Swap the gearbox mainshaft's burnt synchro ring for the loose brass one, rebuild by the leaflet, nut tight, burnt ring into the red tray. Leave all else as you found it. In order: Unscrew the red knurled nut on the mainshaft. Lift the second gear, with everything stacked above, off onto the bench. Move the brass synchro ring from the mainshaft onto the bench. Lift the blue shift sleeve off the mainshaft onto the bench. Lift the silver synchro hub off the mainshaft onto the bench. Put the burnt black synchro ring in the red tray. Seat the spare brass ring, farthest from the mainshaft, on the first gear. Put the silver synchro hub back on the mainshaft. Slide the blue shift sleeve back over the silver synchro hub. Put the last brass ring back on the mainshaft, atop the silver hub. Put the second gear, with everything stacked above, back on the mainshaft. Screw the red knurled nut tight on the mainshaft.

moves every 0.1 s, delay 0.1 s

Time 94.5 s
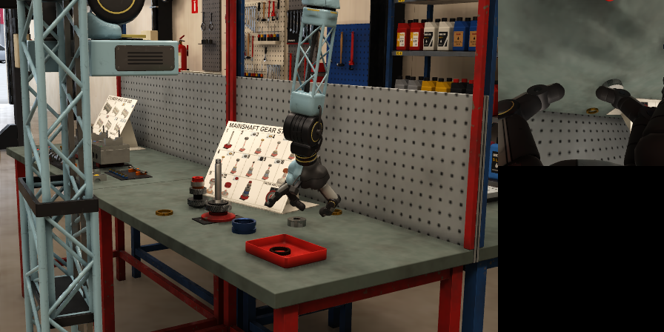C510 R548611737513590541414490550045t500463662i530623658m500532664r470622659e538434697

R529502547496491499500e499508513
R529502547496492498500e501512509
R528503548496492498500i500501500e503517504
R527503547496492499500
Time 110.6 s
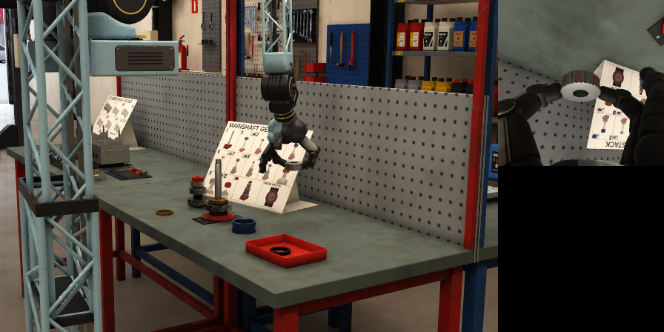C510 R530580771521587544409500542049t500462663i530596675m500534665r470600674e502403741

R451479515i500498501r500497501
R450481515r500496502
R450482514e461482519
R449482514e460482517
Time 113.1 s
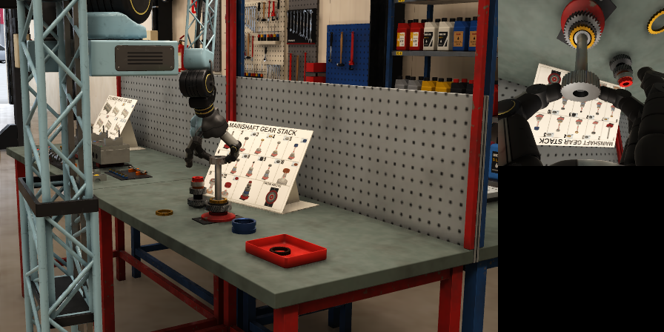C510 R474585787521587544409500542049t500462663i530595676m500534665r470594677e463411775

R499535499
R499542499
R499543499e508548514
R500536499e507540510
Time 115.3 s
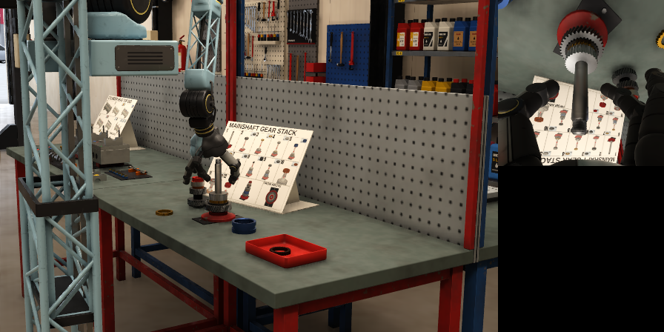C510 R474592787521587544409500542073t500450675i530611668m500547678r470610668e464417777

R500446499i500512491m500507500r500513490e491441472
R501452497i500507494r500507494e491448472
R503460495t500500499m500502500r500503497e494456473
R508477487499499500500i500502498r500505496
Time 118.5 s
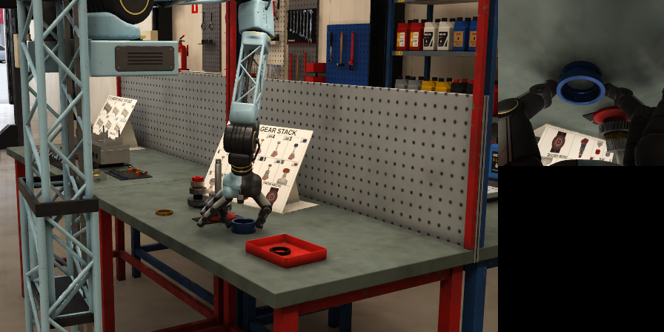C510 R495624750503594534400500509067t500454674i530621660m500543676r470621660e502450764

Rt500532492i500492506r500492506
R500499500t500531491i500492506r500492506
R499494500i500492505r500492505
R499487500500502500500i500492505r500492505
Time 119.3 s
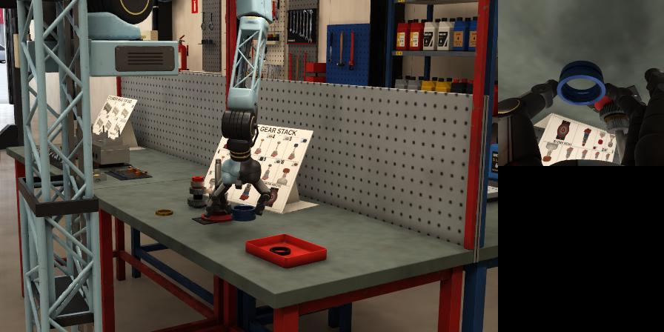C510 R495609750505594534401500515066t500455674i530601673m500544676r470601674e499434762

R499447501500506501500
R498447503500506500500e486441481
R493451512500506500500i500498501r500498501
R487457523500506500500
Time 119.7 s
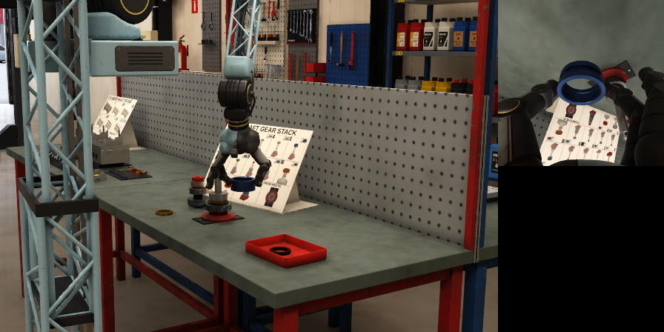C510 R493587752508594533403500524066t500455674i530596676m500544676r470596675e493410755

R481466533500506500500
R477473539499506500500
R476476542500506500500
R476477542500506500500
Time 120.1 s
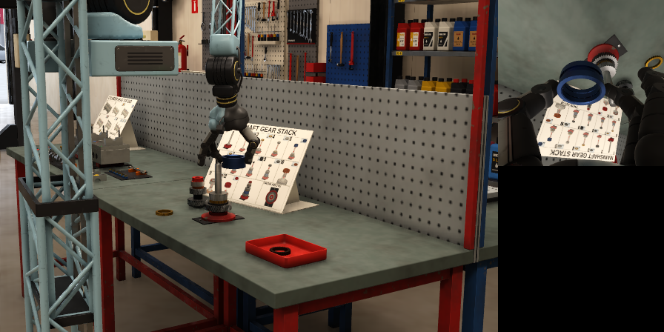C510 R485575767511594532405500532066t500455674i530595676m500544676r470595676e475395758

R476478541500506500500
R478481538500506500500
R482491531500504500500
R487502522500503500500
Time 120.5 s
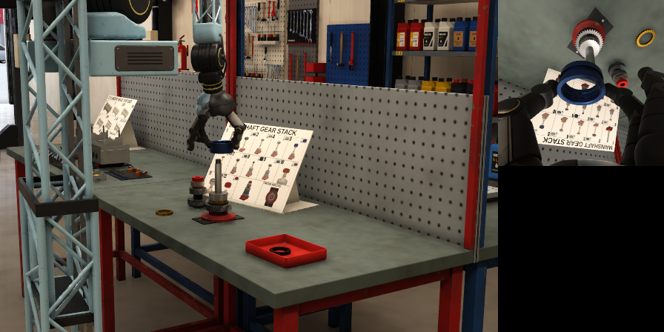C510 R475568783513594531408500540066t500455674i530595676m500544676r470595676e459388760

R494511512500502500500
R498512505501502500500
R500507500
hold
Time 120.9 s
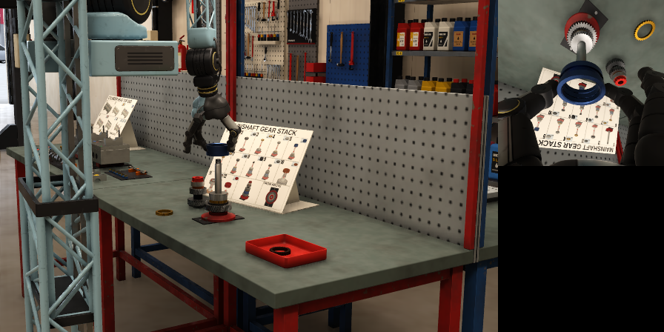C510 R474573786514594531409500542066t500455674i530595676m500544676r470595676e456392765

R500499499
hold
hold
hold
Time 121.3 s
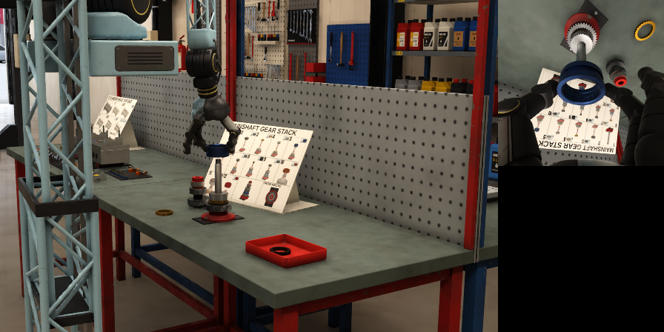C510 R474573786514594531409500542066t500455674i530595676m500544676r470595676e456392765

R500504499
R501511499
R501524499499500501500
R501535499e512536519
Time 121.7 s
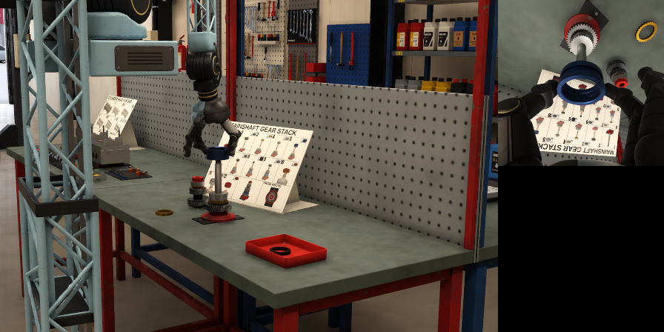C510 R474578786514594531409500542066t500455674i530595676m500544676r470595676e458397768

R500544499500500500500e512546524
R500547499
R499541499
R500532499
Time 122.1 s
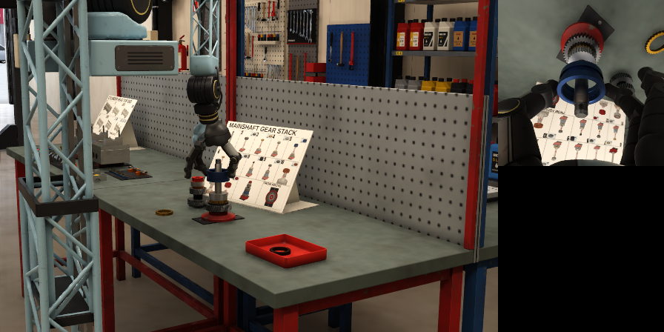C510 R474597786514594530409500542066t500455674i530595676m500544676r470595676e462417778

R500522499
R500517499
R500514499
R500513500
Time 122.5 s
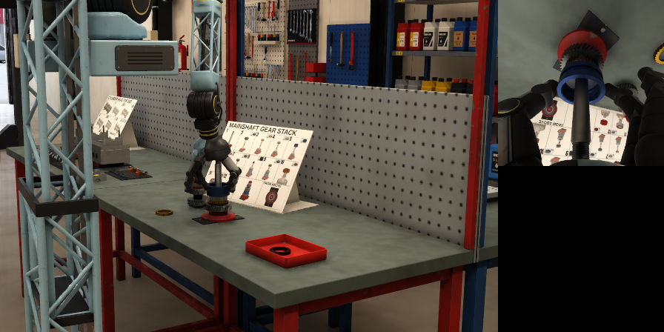C510 R474605786514594531409500542066t500455674i530595676m500544676r470595676e463426781

R500512500
R500510499
R499506499
hold
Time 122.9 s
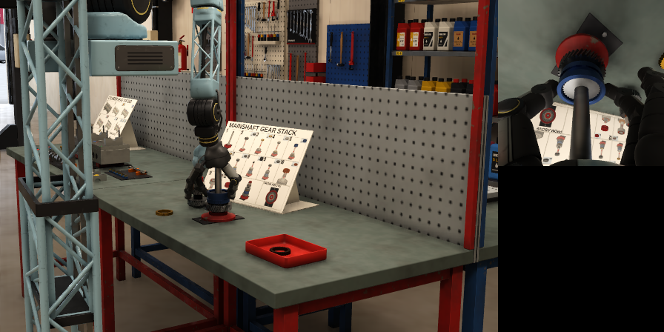C510 R474610786514594531409500542066t500455674i530595676m500544676r470595676e463430783

hold
Rt500523495m500464489
Rt500508499m500487498
R500498499t500500501m500500501
R500496499
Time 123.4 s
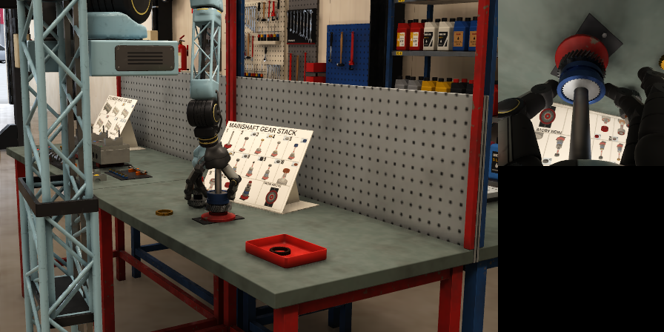C510 R474610786514594531409500542067t500454674i530595676m500544676r470595676e463430783

R500493500t500500501m500499501
R500487500m500499501
R500476500t500498501m500501501
R500466499t500494501i500507497m500505501r500507497
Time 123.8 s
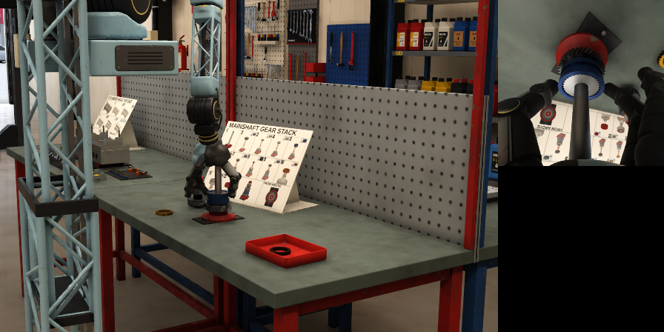C510 R474606786514594531409500542070t500453675i530595676m500546678r470595676e463424781

R500455500t500492501i500516491m500507500r500517491
R500448500t500494500i500517490r500520488e495445474
R500444500i500516489r500519487
R500444500t500487500i500516488m500498500r500515488
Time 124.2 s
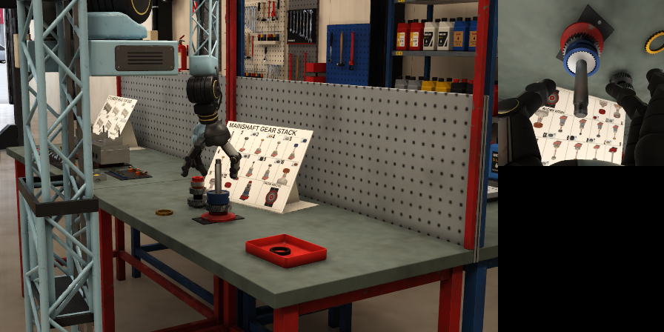C510 R474586786514594531409500542084t500445677i530611668m500552678r470612667e460403771

R497449502t500492500i500512491m500494500
R492459504t500498499m500490494
R482478507t500506499m500489489
R473496512t500509499m500494492
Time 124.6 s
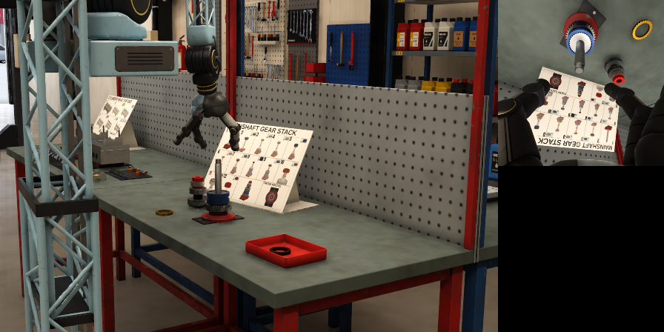C510 R472567787514594531409500542082t500439676i530625657m500544675r470624657e452386761

R462513516t500511500m500496493
R456522519t500512495m500498495
R453527519t500512490m500498496
R453527519501500500500t500511489m500501500
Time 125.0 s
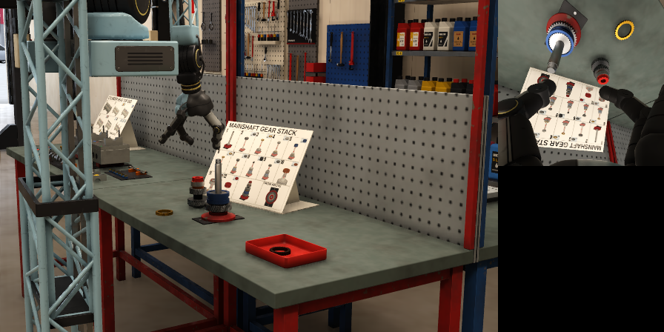C510 R458571792514594530409499542065t500450675i530625657m500538666r470624657e441391768

R453526518501500501500t500509499i500498501m500491497r500498502
R455527518t500499501i500500499m500500499r500501500
R461534516t500500496i500501499e467534522
R468542512t500504497i500499501m500495499r500498502e475542523
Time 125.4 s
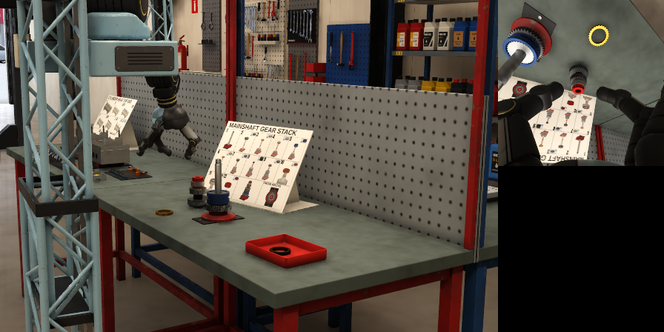C510 R436584801513594531409498542051t500460668i530623658m500534663r470625657e420406781

R481549507t500511496i500495504m500483495r500493506
R493553502t500499498i500501500m500502501r500500499
R499552499501500501500t500496498m500509502r500502498
R501547499
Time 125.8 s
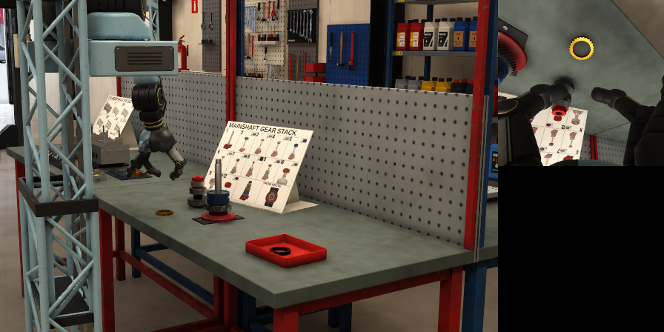C510 R429605803513594531410499543041t500465663i530623658m500529662r470622659e416428790

R501535499
R500522499
R500509499
hold
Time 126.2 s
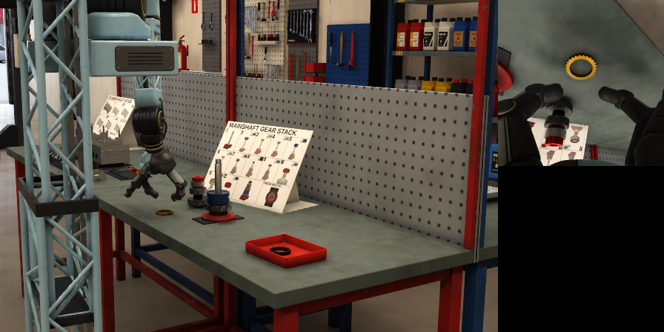C510 R429619803513594531410498543053t500461662i530625657m500537664r470624657e417439793

hold
R500500500
R500501500
R500505500
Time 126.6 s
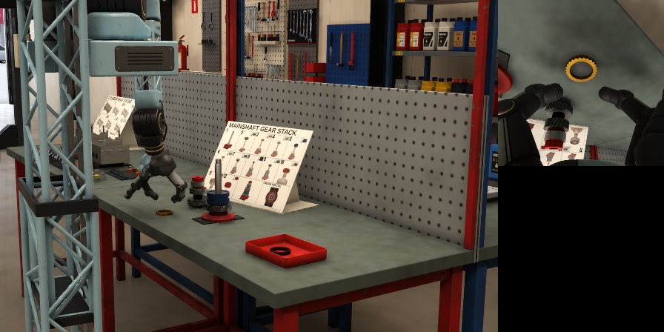C510 R429619803512594531410498543053t500461662i530625657m500537664r470624657e417439793

R500511499
R499519499501500500500
R499523500
R499519500e504521503
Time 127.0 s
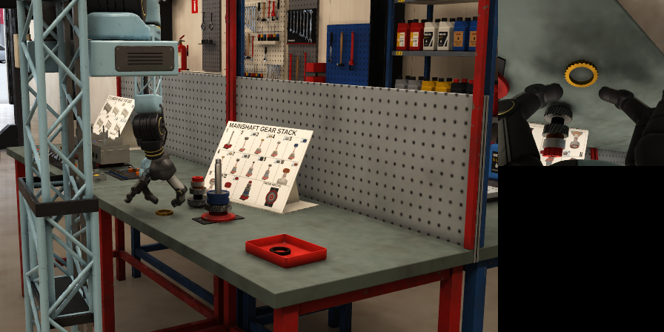C510 R429625803512594532410497543053t500461662i530625657m500537664r470624657e417446795

R500512500
R500506499
hold
Rt500499500
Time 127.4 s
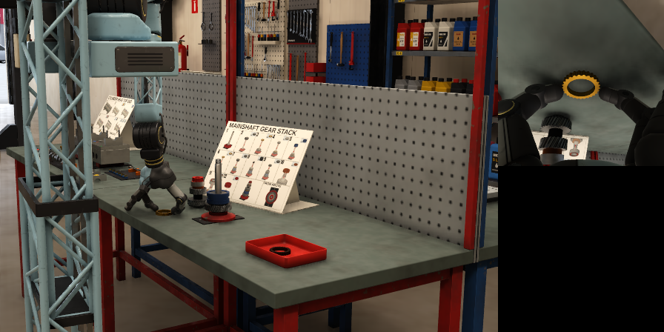C510 R429629803513594532410498543052t500462661i530625657m500537664r470624657e418449795

Rt500504497m500496496
R500502499t500505497m500495496
Rt500503499m500500499
Rt500501501i500499501m500497501r500499501
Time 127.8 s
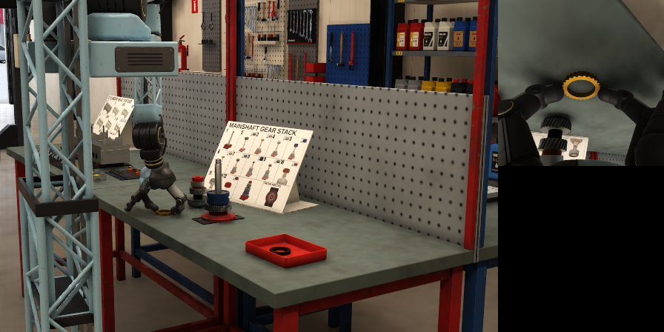C510 R429629803513594532410498543048t500464659i530625657m500535661r470624657e418450795

Rt500501501i500494505m500495501r500494505
Rt500502500i500493506m500494499r500493506
Ri500492506r500492506
Rt500503499i500492506r500492506
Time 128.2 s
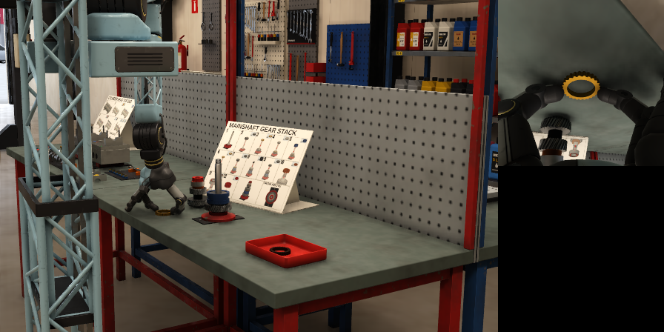C510 R429629803512594532410497543048t500463660i530622659m500534662r470619662e419450795

Rm500496499
hold
Ri500493505m500497499r500497502
hold
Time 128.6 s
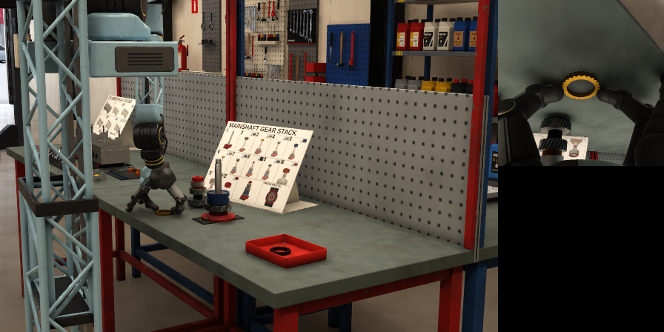C510 R429629803511594533410496543048t500463660i530619661m500534661r470612667e420449795

R501500500
R501500499t500505497m500496498
R501499499
hold
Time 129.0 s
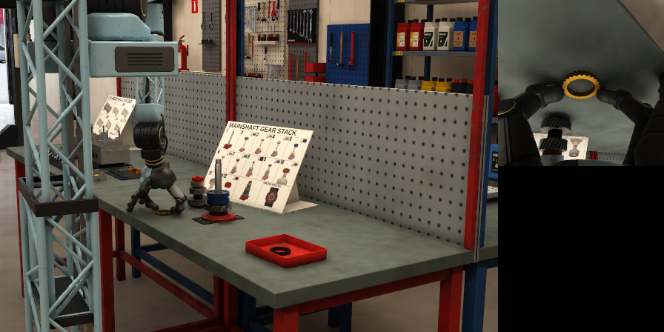C510 R429629803511594533410496543046t500464659i530618662m500534661r470611668e420449795

R500498500i500495504m500494498r500499501
R500498500i500494504m500493497r500497502
R500497500t500504498i500493505m500492497r500495503
R501495500t500505498i500492505m500491496r500494503
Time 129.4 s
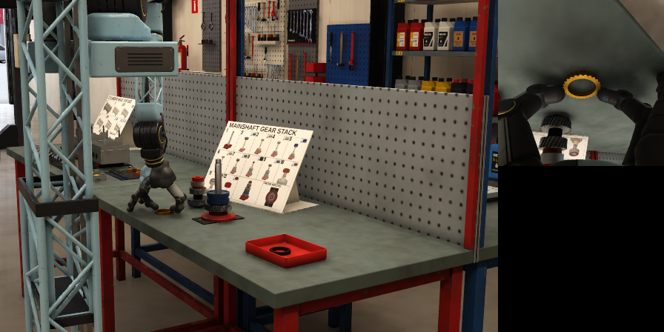C510 R429628803512594532410497543046t500464658i530615664m500534661r470609669e419448795

R501492500i500492505m500490496r500494504
R500484499t500506498i500492505m500489496r500493504
R499473500i500493504r500493504
R500460500i500493504
